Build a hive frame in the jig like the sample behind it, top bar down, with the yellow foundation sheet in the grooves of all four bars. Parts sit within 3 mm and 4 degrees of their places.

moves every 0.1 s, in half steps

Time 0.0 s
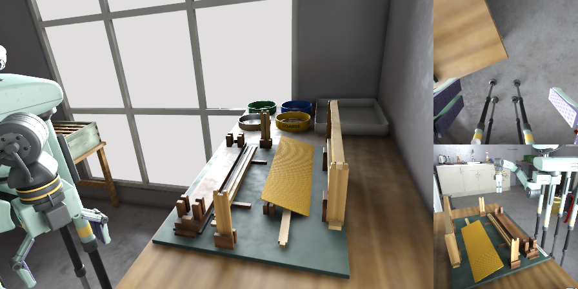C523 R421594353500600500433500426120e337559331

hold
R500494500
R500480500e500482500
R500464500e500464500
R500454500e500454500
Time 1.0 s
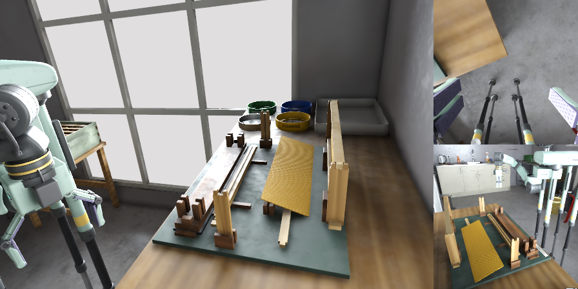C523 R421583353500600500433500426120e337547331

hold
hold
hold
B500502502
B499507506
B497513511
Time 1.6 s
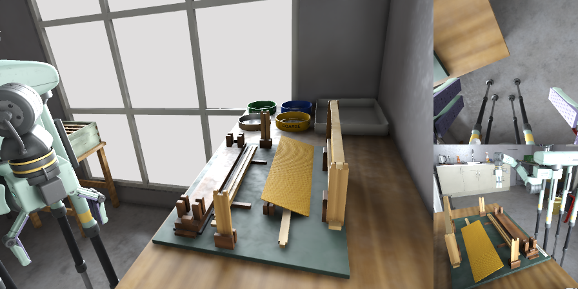C523 R423583355500600500434500425120e339547332

B495518515
B494523520
B494529525
B493533528
B492536531
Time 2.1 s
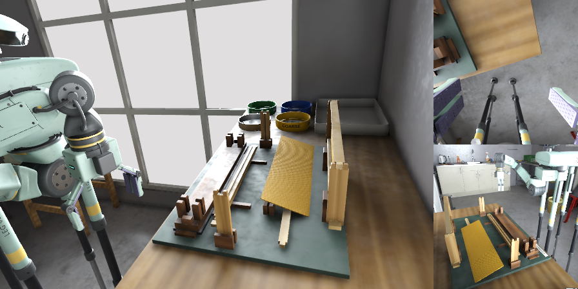C523 R437583377500600500440500420120e354547345

B490539534
B489542537
B489543537
B490543537
B490544538
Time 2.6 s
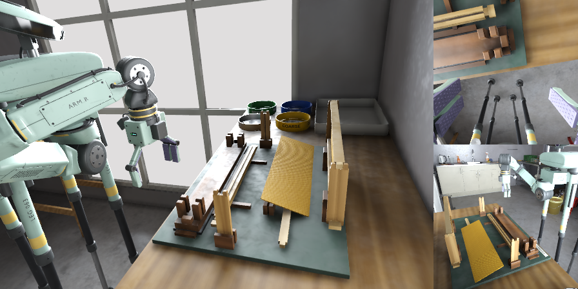C523 R455583413500600500452500413120e376547370

B490543537
B490541535
B490539533
B491536531
B492532528
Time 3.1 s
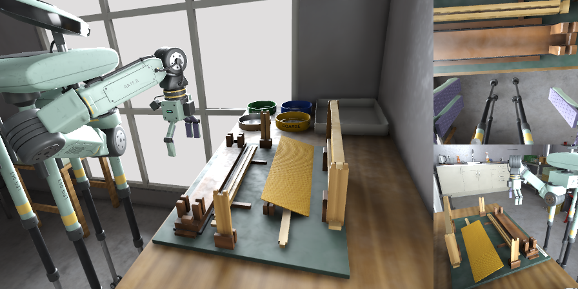C523 R468583449500600500463500407120e395547397

B494527524
B495522519
B496518515
B498512510
R499500499 B499506506
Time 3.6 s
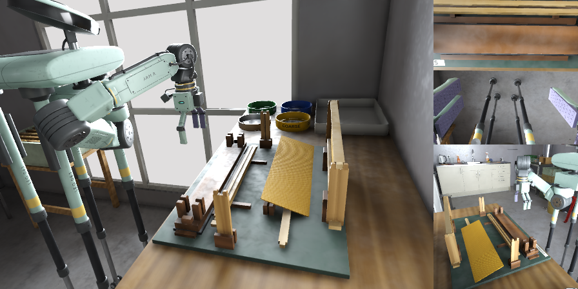C523 R472583466500600500468500405120e404547412

hold
hold
hold
hold
R501500499500498500460
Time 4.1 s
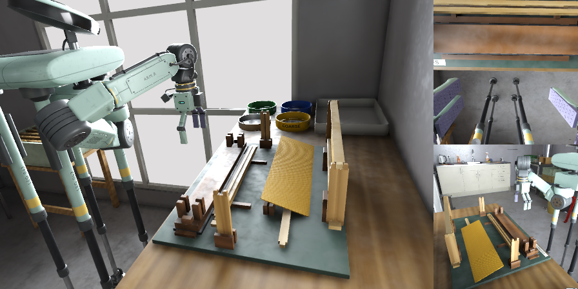C523 R472583466500600500468500405120e404547412

R506504497500492500460
R514510495500484500460
R523516492500474500460
R527518491500466500460
R530518491500462500460
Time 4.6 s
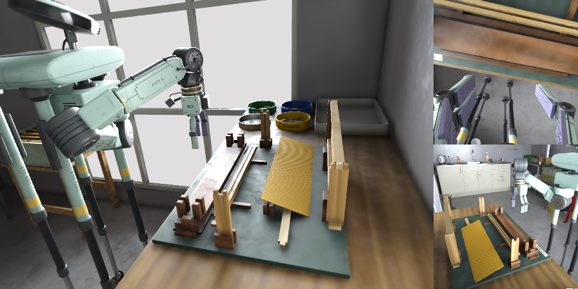C523 R477586464500600500489500401084e409552411

R530518491500460500460e529522496
R530518491500460500460e513500502
R530518489499460499468e508496503
R529518490499462499500e517508501
R530520491500460500500e524520497
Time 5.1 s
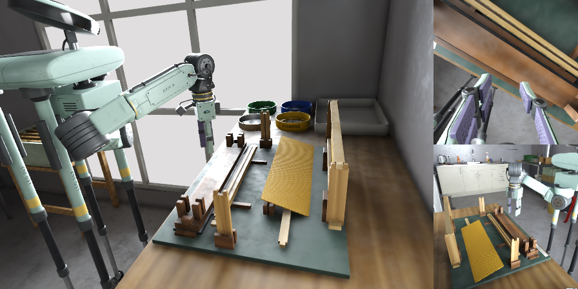C523 R485591462500600500525500403039e414555411

R530518491500460500500e514502501
R527518491500460500500e508494503
R526516490499462499500e514508501
R529518490500462497500e524522500
R530518491500460500500e518514499
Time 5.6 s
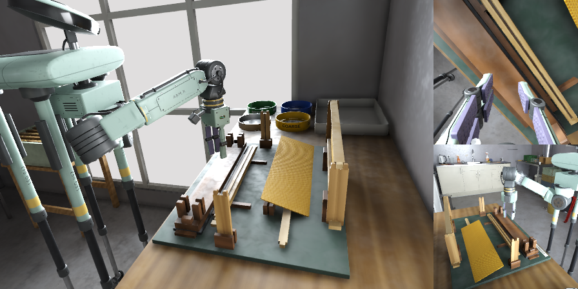C523 R492595459500600500557500418039e419558411

R530518491500460500500e510492505
R529518490500460500500e514494506
R529518490500462500500e517512501
R530520491500460500500e524524500
R529520490499462499500e521522499
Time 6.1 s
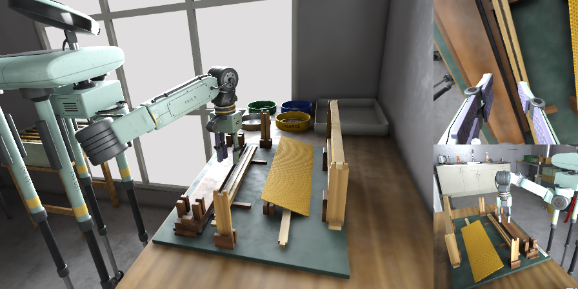C523 R500600457499600500582501443039e424559412

R529518490499462499500e518520499
R529518490500464500500e517506504
R526516493500470500500e510494505
R517510495500478497500e505488506
R509506498e500492503
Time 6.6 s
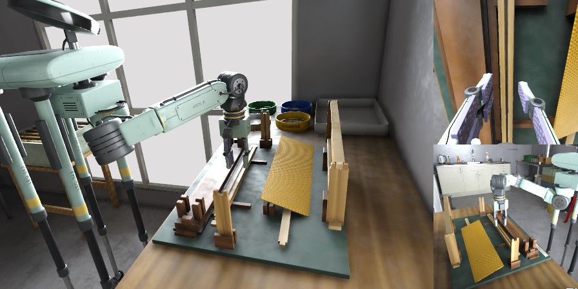C523 R506604455500600500594500467039e428560412

R503502497500496500500
hold
hold
R500518500
R500538500
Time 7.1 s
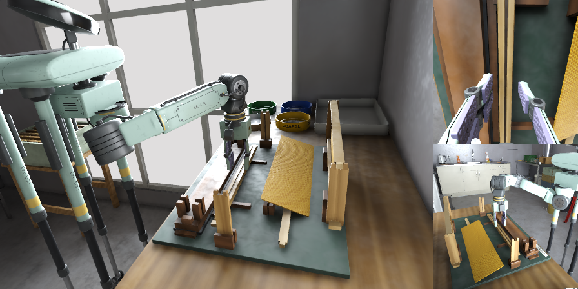C523 R506607454500600500595500468039e428560412

R500550500
R500544500
R500528500
hold
hold
R499498501500500500461
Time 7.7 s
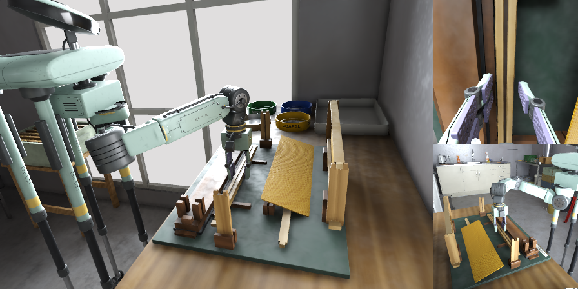C523 R506614454500600500595500468039e428566411

hold
hold
hold
hold
hold
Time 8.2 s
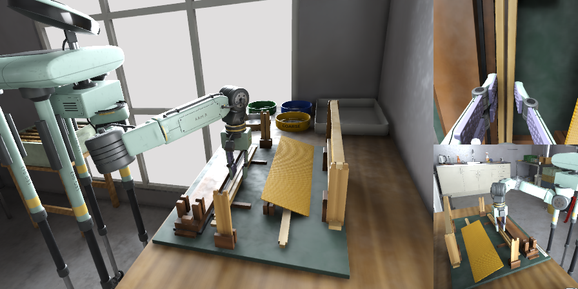C523 R506614455500600500595500468025e428565411

hold
hold
R501496499
R501476499e498482504
R499450499e495470507
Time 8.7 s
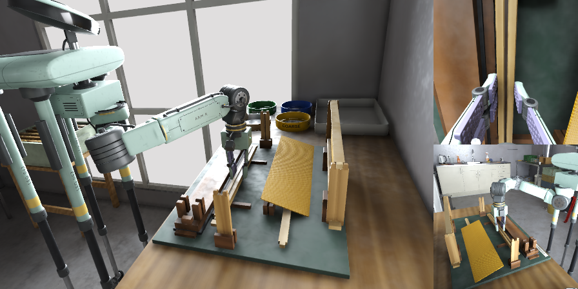C523 R506613454500600500595500468024e428564411

R493420501e495460510
R483408505e490456509
R453432516500500500500e467466500
R424470526e449486489
R421494526e447496486
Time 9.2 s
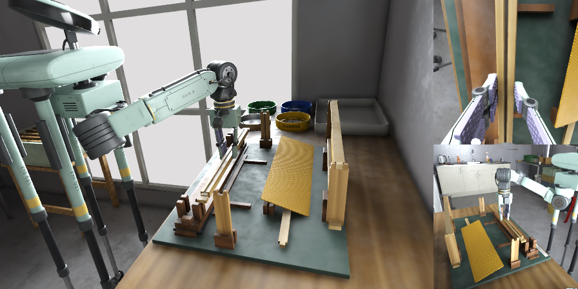C523 R497596457501600500595499467024e422556412

R440502520e461500490
R467504511
hold
hold
hold
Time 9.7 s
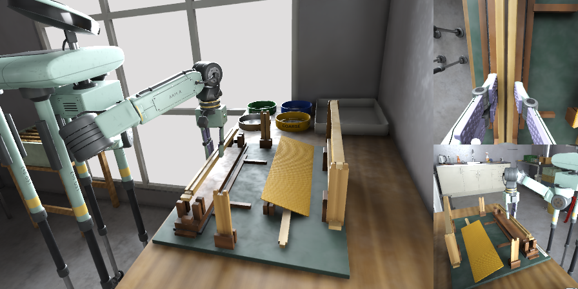C523 R489596460500600500595500467024e416556411

hold
R500510500
R501522501
R503528500
R500532500
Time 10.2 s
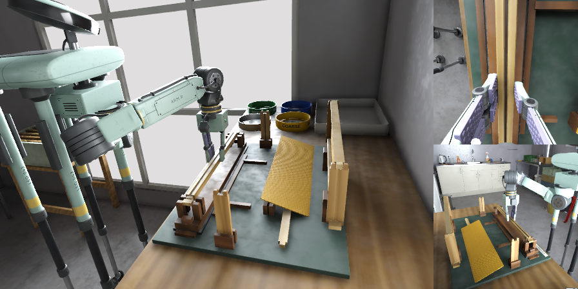C523 R489600460500600500595500467024e417558410

R499536499
R500540500e499514496
R500534500e497510497
R500526500e497508497
R500520500
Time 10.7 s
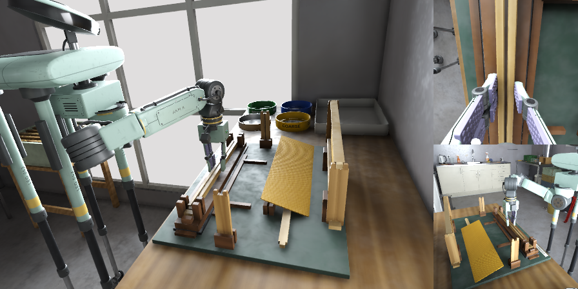C523 R489609460500600499595500467024e416561409

R500518500
R500514500
hold
hold
R499504499499500501514
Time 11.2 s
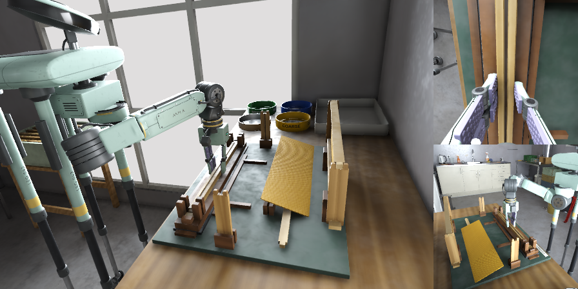C523 R489611460500600501595500467024e416563408

hold
R500502500
hold
hold
hold
R500488500
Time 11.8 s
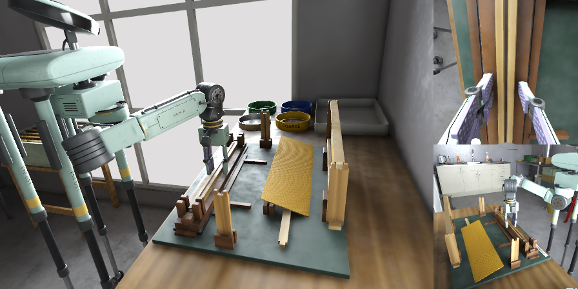C523 R489611460500600500595500467038e416563408

R500466500
R500442497499502499491
R500428494500504497500e495466510
R501430480501512499500e486464508
R503444462503522497500e474472505
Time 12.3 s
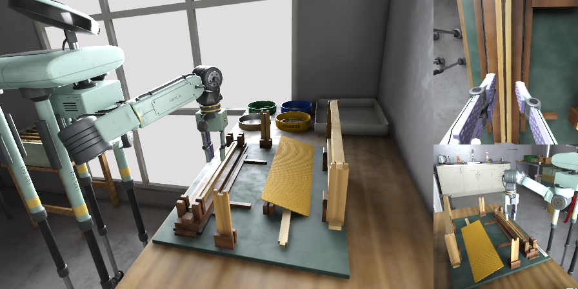C523 R489597458501600500593499464029e415556410

R502462446502532496500
R503470441502538496500
R503474441502538496500
R504476442503538494500
R502476443503538494500e469488501
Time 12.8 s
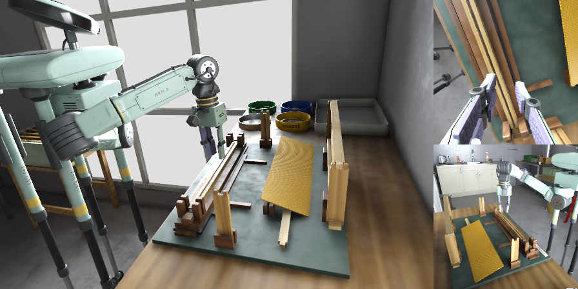C523 R490589444505600502577497437030e407554410

R504476442502538496500e471484504
R504476442500536494500e477484505
R504476442500538494500e479488503
R502476443502538496500e480486505
R501476442502538496500
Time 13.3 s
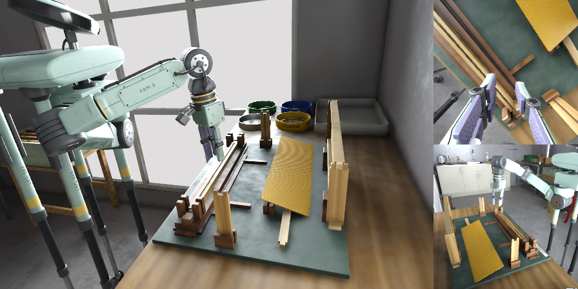C523 R491582429510600501551496414030e401550411

R504476439503538494500
R504480439502536493500
R503484438500536494500e488490505
R503484438502538496500e490486507
R503486438502538496500e493490504
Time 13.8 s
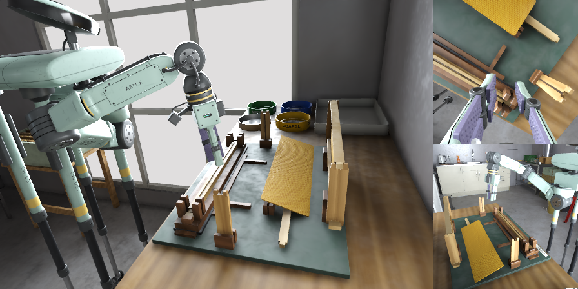C523 R491577413514599499520496402030e398548412

R504490436503538494500e494494503
R504496434502538493500e496498501
R504498434500536494500e499498501
R503500435502536496500e501498501
R504502436502536496500
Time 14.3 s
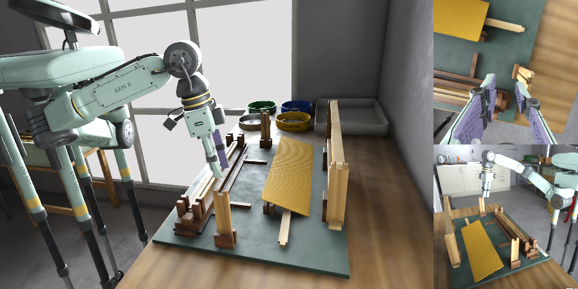C523 R492576396518598496486499401030e398547412

R502502443502532496500
R502502455499524496500
R501500472500516497500
hold
hold
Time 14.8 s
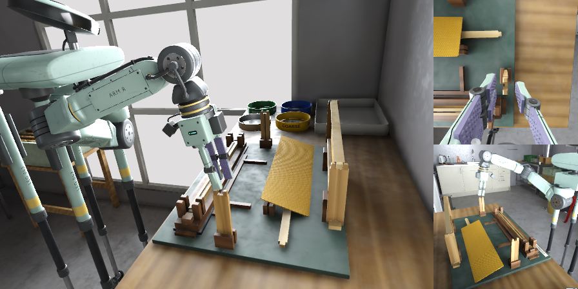C523 R493576386520598494467501406030e399548412

hold
R500500500
R500510500
R500528500
R500544500e486514494
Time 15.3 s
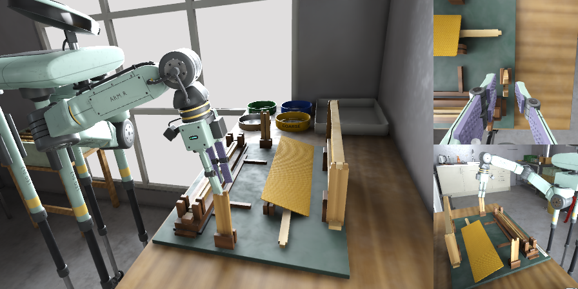C523 R493580386520598494467500405030e398549411

R501550499
R500548500
R500546500
R500534500
R500516500
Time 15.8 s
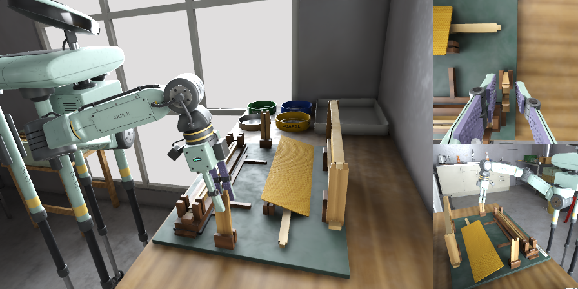C523 R493591386520598493467500405029e396554409

hold
hold
R501500501500500500470
hold
hold
hold
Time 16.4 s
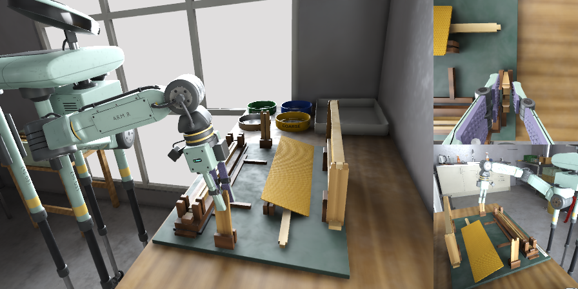C523 R493591386520598493467500406014e396554409

hold
hold
hold
hold
R496488501
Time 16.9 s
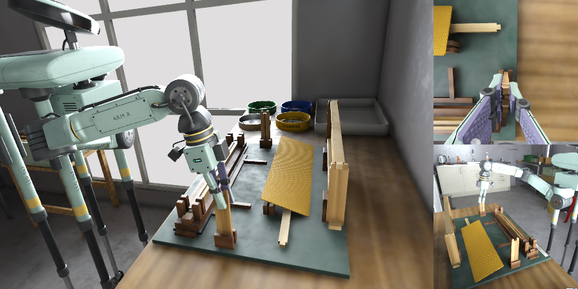C523 R493591386520598493467500406008e396554409

R487466504e491480508
R477440508e485468514
R468416510e484460518
R461414522e480474513
R450422540e473494506
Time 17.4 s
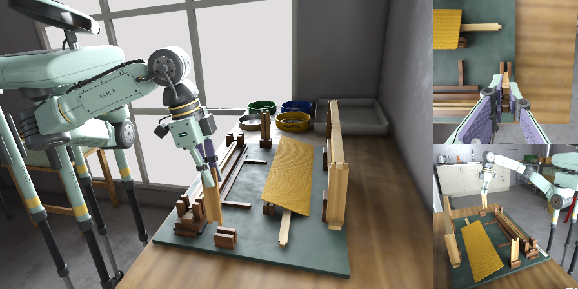C523 R487575389520598493467500406008e392547412

R442452561e457510501
R439484575
R444502575
R456508562
R473508538
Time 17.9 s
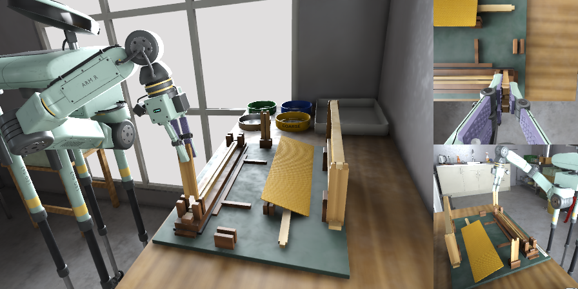C523 R473569406520598492467500406008e379549413

R488506519
hold
R500500500
hold
hold
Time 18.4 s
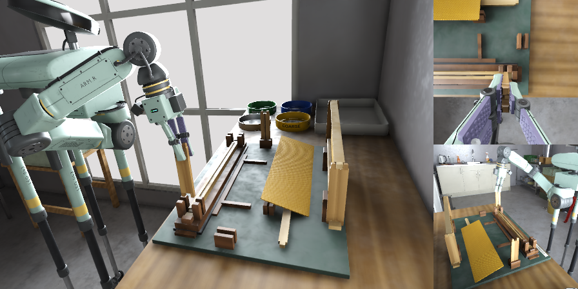C523 R471570408520598493467500406008e378550414

R501510501
R501522501e493506498
R501530499e490510498
R500532500
R500538500
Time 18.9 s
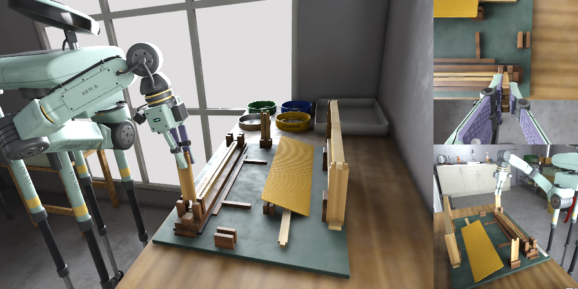C523 R472576408520598493467500406008e377552413

R500540500
R500534500
R500528500
R500522500
R500520500e494504500
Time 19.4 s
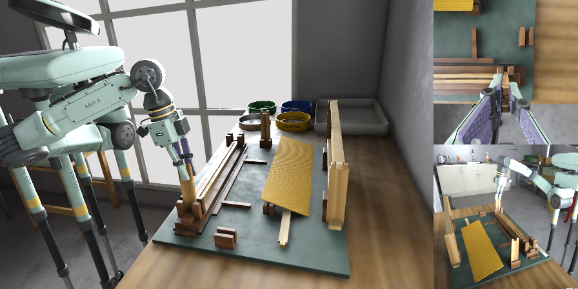C523 R472584408520598493467500406008e375557412

R500512500
hold
hold
R500506500500500500522
hold
hold
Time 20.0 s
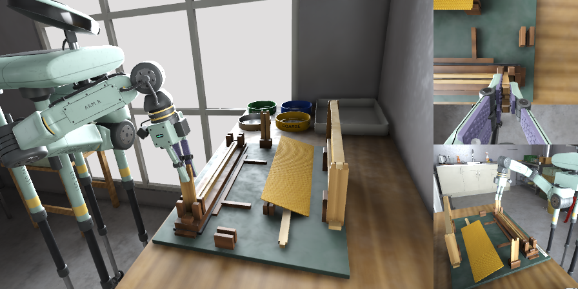C523 R471585408520598493467500405012e375557412

hold
R500500500
hold
R500496500
R500478500
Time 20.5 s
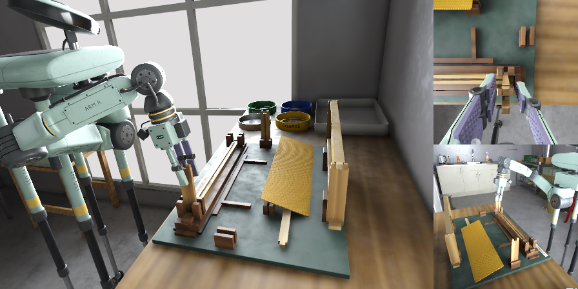C523 R472585408520598493467500406030e375557412

R500454500
R500434500
R503428506e519460512
R517444528e526458511
R533464554e541474503
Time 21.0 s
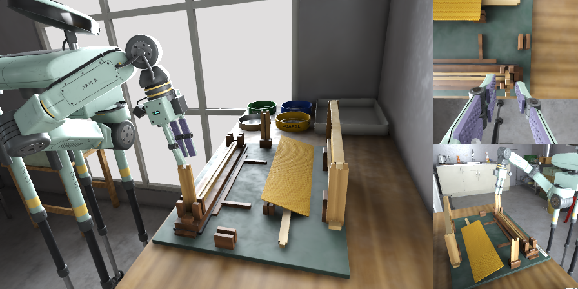C523 R473570410520598493467500406030e379549414

R546486577e555488495
R554502591e565496491
R555508593e565488497
R557508594e565478506
R557508592e565472511
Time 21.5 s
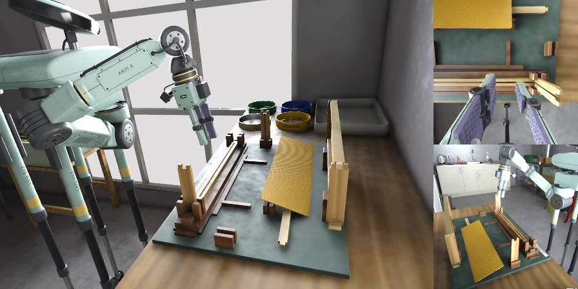C523 R486570432520598493467500406030e394545413

R557508594e578488508
R555508593e589502505
R556508590e586496514
R557508592e593498518
R557508594e597502523
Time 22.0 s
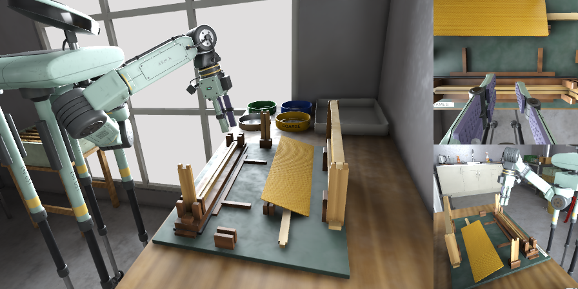C523 R501572456520598493467500406030e416543417

R558508596
R555508593e593502537
R555506593e597512541
R555508593e588504549
R555508593e578490559
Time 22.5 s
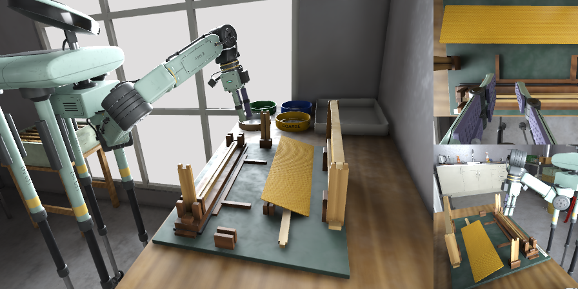C523 R516574481519598493467500406030e442543427

R555508593e575490564
R555508593e585514566
R557508592e582520569
R556508590e570510574
R552506586e558500575
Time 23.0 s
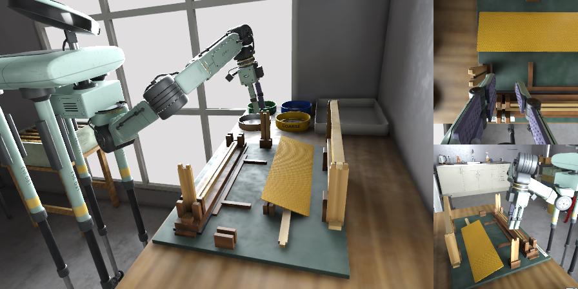C523 R531576505519598493467500406030e462544445

R541506568e541498563
R530504548
R516502523
R505500509
hold
